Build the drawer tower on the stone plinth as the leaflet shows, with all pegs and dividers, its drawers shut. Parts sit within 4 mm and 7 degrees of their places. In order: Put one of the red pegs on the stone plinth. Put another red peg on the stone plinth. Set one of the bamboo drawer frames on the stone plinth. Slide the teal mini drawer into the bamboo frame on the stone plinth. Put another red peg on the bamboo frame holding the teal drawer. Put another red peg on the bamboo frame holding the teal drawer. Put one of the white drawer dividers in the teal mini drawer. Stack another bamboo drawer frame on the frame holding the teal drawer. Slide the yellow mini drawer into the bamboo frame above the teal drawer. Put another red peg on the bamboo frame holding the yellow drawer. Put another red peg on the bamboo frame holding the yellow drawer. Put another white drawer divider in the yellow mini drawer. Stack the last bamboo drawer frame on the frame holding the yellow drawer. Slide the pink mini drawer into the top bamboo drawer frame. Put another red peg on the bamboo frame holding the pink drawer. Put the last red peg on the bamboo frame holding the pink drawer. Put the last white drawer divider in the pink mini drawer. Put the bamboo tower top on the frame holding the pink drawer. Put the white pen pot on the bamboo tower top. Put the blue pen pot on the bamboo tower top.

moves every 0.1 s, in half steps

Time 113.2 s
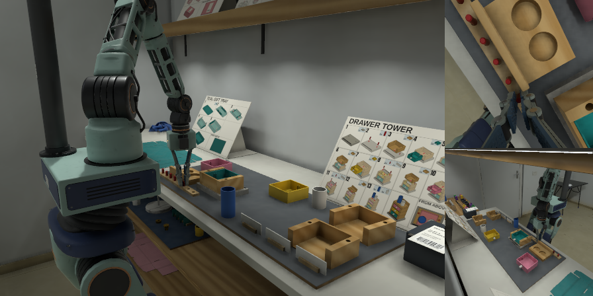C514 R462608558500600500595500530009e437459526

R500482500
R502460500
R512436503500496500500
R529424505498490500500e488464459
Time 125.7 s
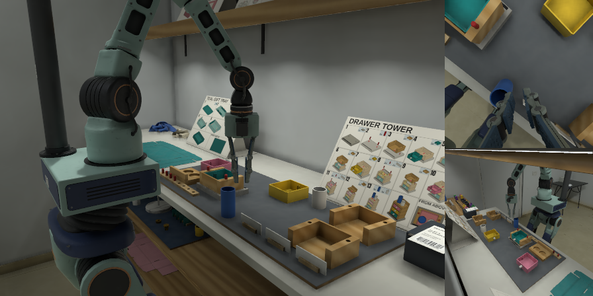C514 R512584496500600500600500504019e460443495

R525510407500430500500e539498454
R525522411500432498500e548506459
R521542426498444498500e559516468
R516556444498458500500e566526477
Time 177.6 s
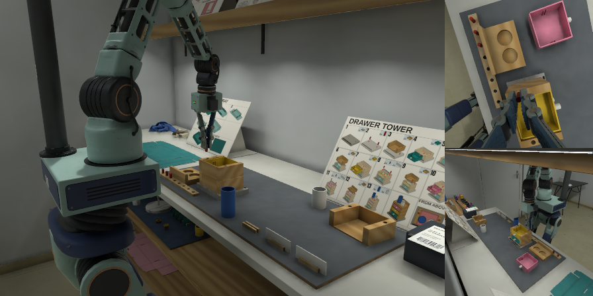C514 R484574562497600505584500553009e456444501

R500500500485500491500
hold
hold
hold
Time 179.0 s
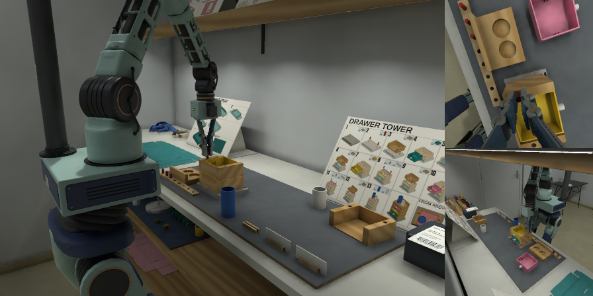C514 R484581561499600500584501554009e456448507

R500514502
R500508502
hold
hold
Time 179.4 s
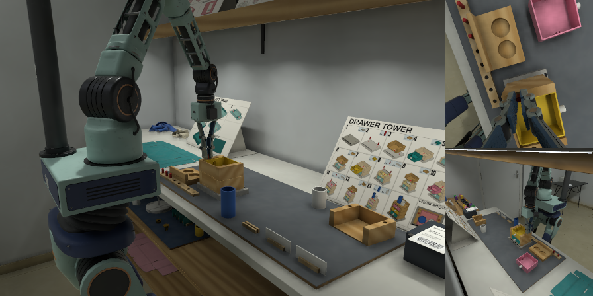C514 R484583561500600500584500553008e457449508

R500504500500500500513
hold
hold
hold
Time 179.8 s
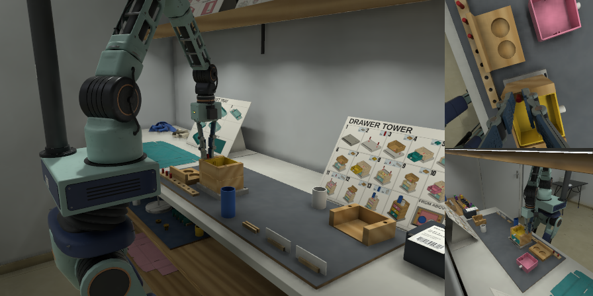C514 R485583561500600500584500554021e457449508

hold
hold
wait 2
R498484500
R498466500500502500503
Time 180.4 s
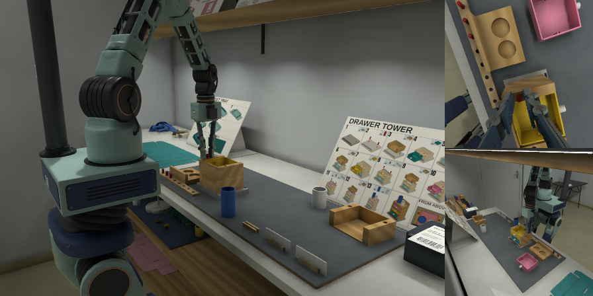C514 R484582561500600500584500554022e456448507

R490450505500512500500
R479450510500526500500
R460472522500548500500
R445500530500568500500
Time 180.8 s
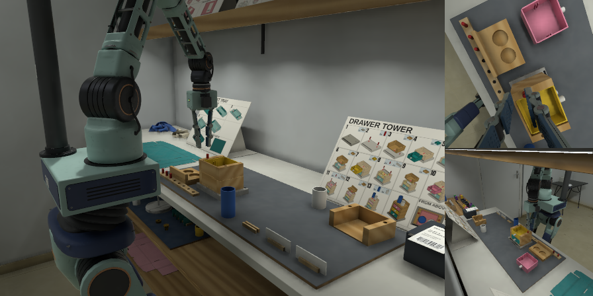C514 R480573564500600500594500535024e451445504

R437522535500578500500e456512537
R433534537500580500500
R433540537500578500500
R435542537502580500500
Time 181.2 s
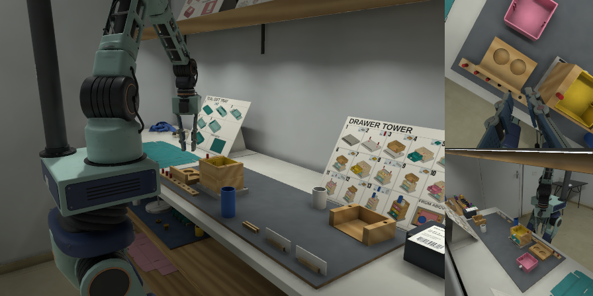C514 R465579572500600499597500476024e441448513

R435544535502580500500
R437546535502578502500
R443546530502570502500
R452546525502560500500
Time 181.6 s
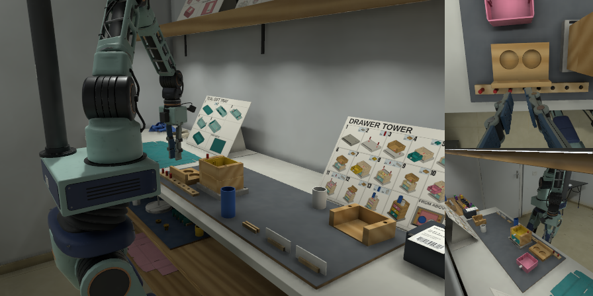C514 R452590579500600500568500427024e432455522

R470540517502538500500
R487532507500516500500
R498518500
R498506500
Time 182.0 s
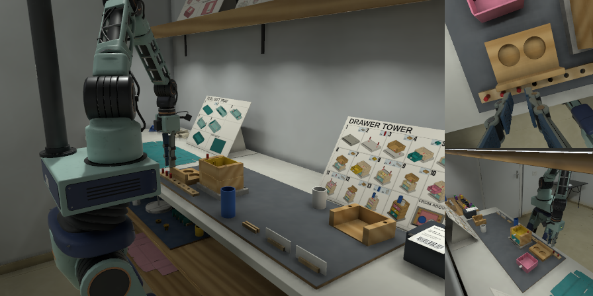C514 R448597581500600499553499415024e428460527

hold
hold
R502512500
R502524500
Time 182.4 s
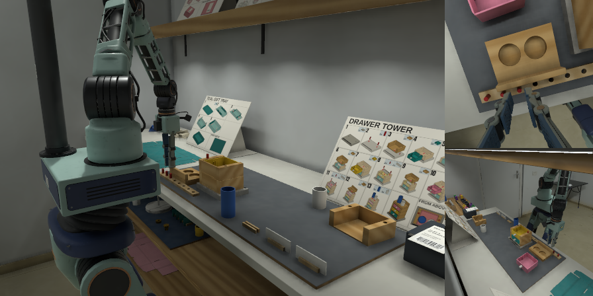C514 R448597581500600500554500416024e428460528

R500538502
R500544502
R500538500
R500526500
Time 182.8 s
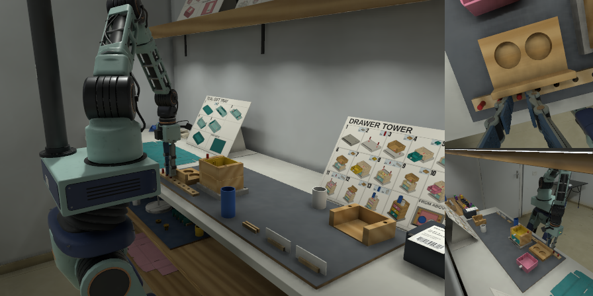C514 R448606581500600499553499416024e429465532

R500512500
R500504500
hold
hold
R500500500500500500489
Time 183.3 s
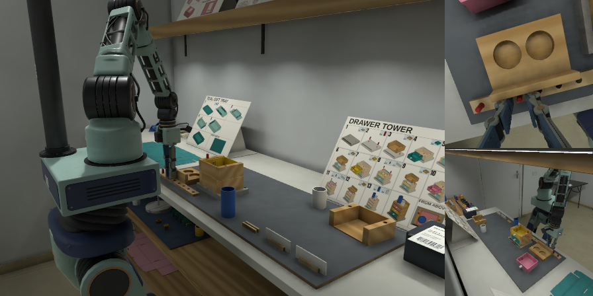C514 R448608581500600500554500416024e429466533

hold
hold
hold
R500500500500500500487
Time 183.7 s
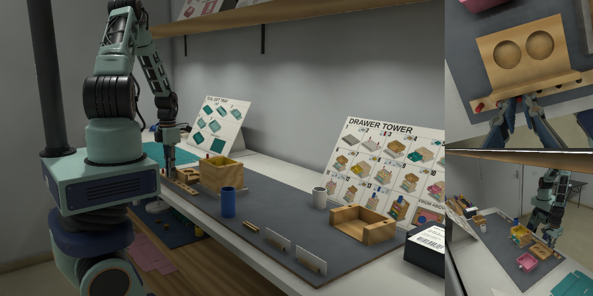C514 R448608581500600500554500416013e429466533

hold
hold
hold
hold
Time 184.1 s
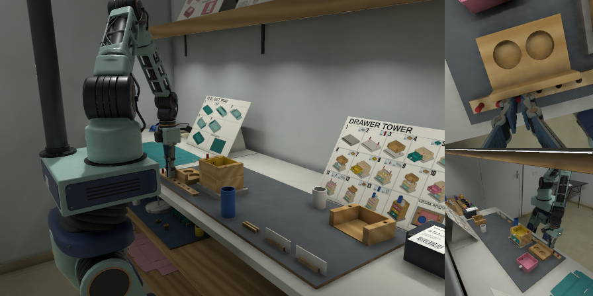C514 R448608581500600500554499416009e429466533

hold
R500482500
R502460500
R508432495
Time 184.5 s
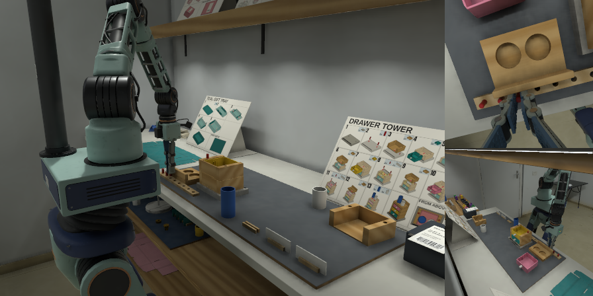C514 R448602581500600500554500416009e429464531

R515414486
R531410473e504446443
R548420459e512450442
R563434445e524454443
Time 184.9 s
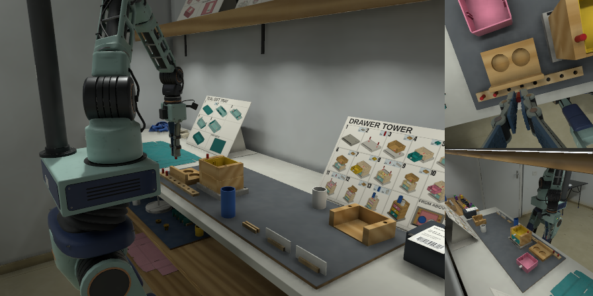C514 R456583574500600501554500416009e430452518

R574448438e529462449
R580464434
R583472431
R581476431
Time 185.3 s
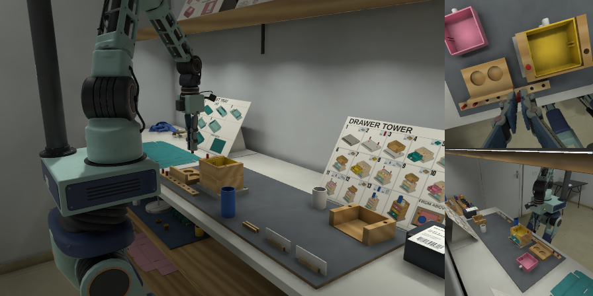C514 R474575560500600500554500416009e438445507

R583478431
R583480431
R583482431
R578486434
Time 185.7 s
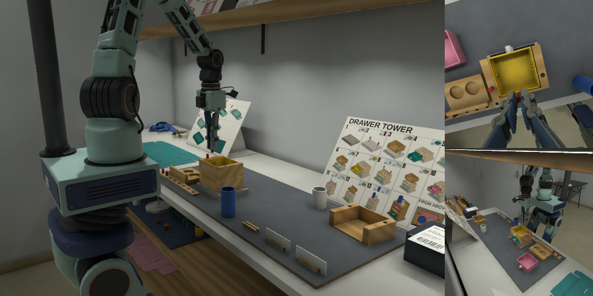C514 R492571545500600500554500416009e445441500

R572492440
R550506459
R528518479
R509522493
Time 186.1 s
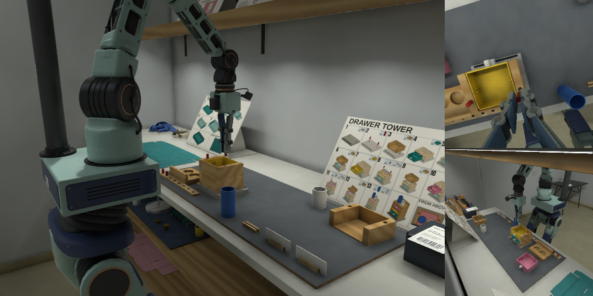C514 R501573537500600500554500416009e450442498

R502516500
R500508500
hold
hold
hold
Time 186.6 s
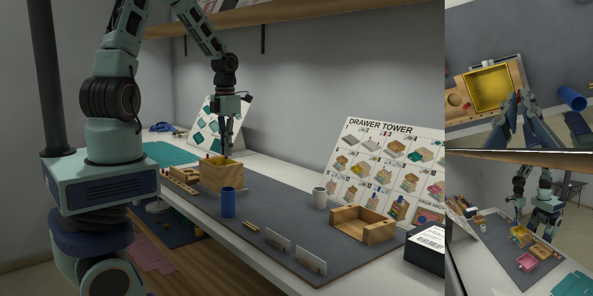C514 R501574537500600500554500416009e451442500

R498512498500502500500
R496524496
R496528496
R498526498
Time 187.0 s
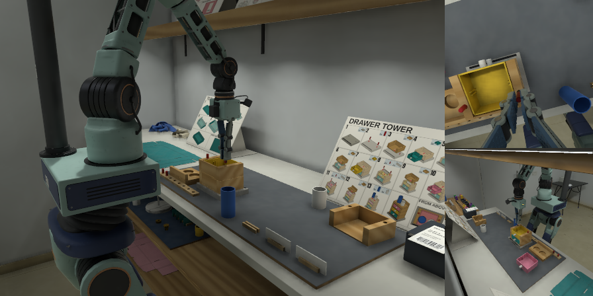C514 R501578537500600500553500415009e452444502

R500522498e506510517
R500518500e504508516
R500516502e505508512
R500514500e507508507
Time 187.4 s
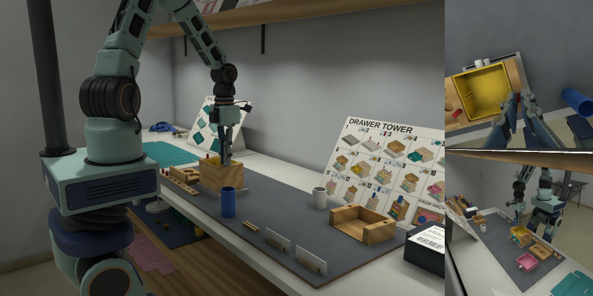C514 R501583536500600500553500415009e453445505

R500508500e504504504
Re502502502
hold
hold
R500504500500500500513
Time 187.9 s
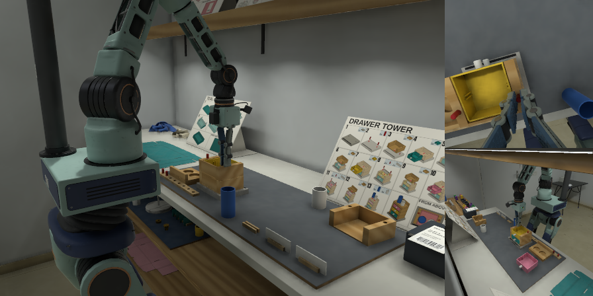C514 R501583536500600500553500415008e454446505

hold
hold
hold
hold
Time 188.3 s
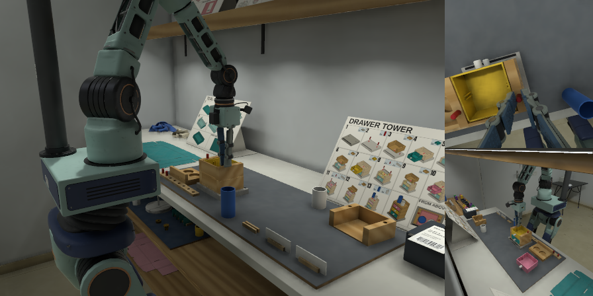C514 R501583536500600500553500415020e454446505

hold
R500486500
R500466498500498500497
R505456485500492500500
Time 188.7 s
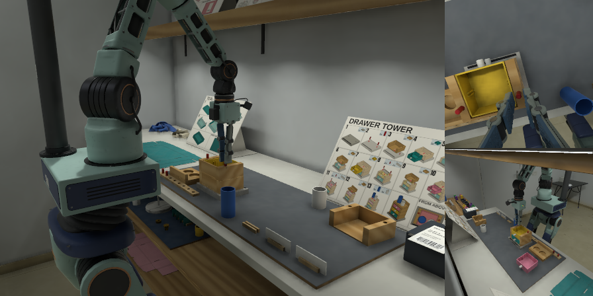C514 R501580536500600500553500415019e452444503

R513458467500482500500
R524476439500468500500
R532494418500456500500
R535510406498450500500
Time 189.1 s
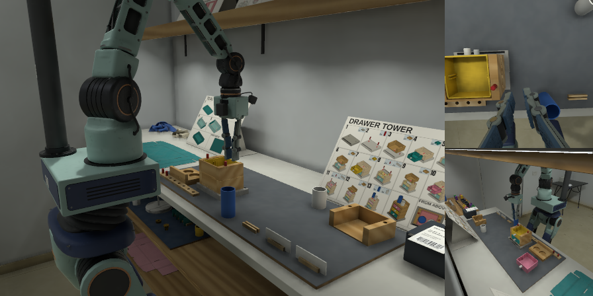C514 R506574522500600501574500433019e453440493

R535520406498450500500
R535524406498450500500
R534526404498448500500
R534526404498448500500
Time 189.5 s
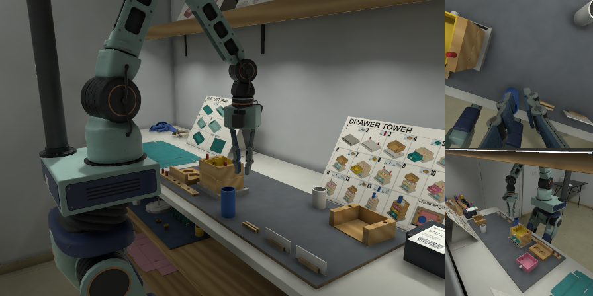C514 R514580501500600500594501466019e461440486

R535526406498450500500
R535524408500450500500
R535524406500448498500
R534524404498450498500e543514465
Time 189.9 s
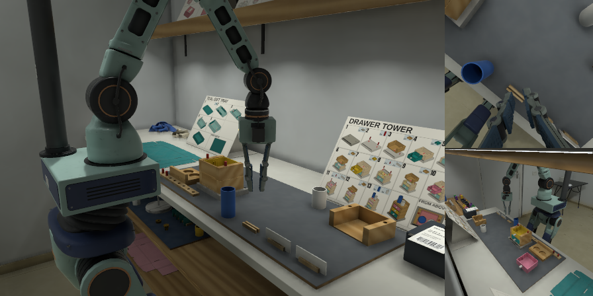C514 R522585480500600501600500504019e471442478

R534526404498450498500e544518463
R537528408498450500500
R535528408498450500500
R530530419500456498500
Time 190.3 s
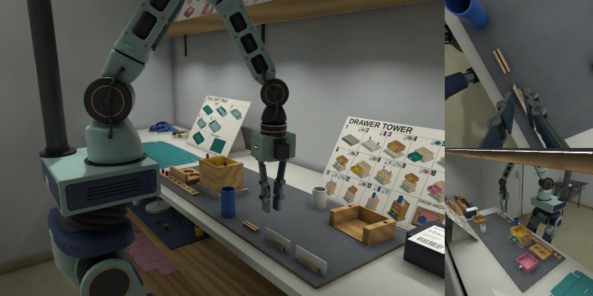C514 R530592460499600500591501541019e482447468

R523532433500464498500
R514532460498478498500
R506528483498490500500
R502518498
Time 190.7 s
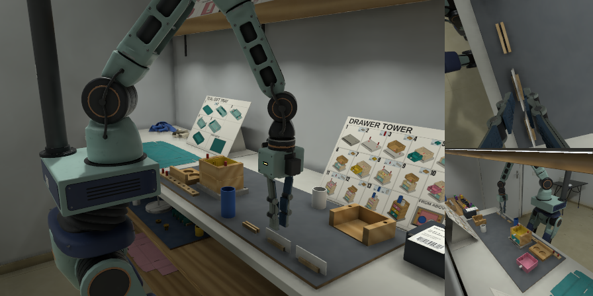C514 R532598453499600500585501553019e489452461

R502504500500500498500
R500500500
hold
hold
hold
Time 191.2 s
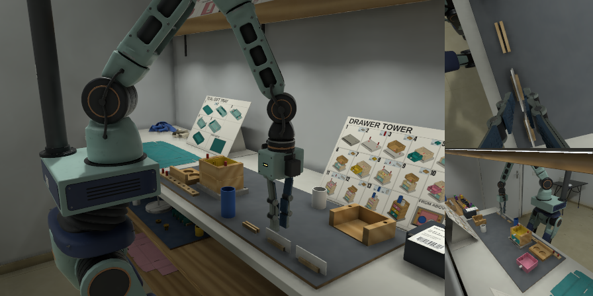C514 R532598453500600500585500553019e489452460

R496510502
R494522503
R494532503
R496534500
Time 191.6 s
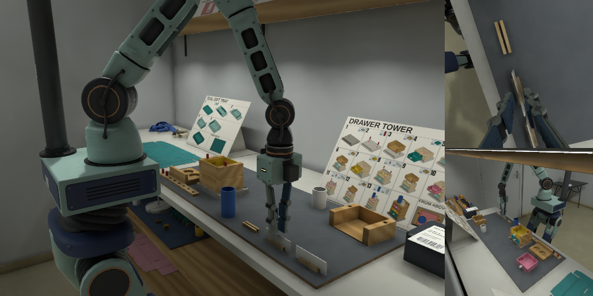C514 R532603453500600500585500553019e492454460

R498530500
R500522502
R500512502
hold
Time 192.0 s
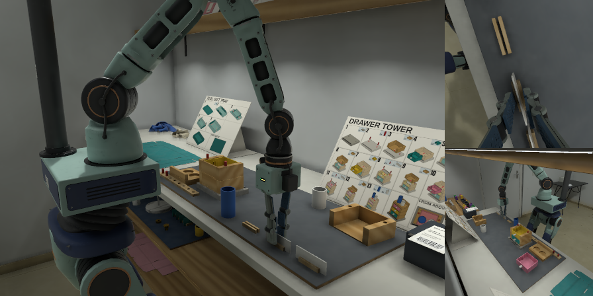C514 R531608453500600500585500553019e495457460

hold
R500500500500500500481
hold
hold
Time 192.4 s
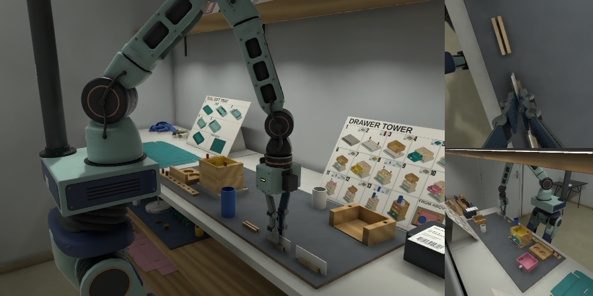C514 R531608453500600500585500553002e495457460

hold
hold
hold
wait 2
R500482500
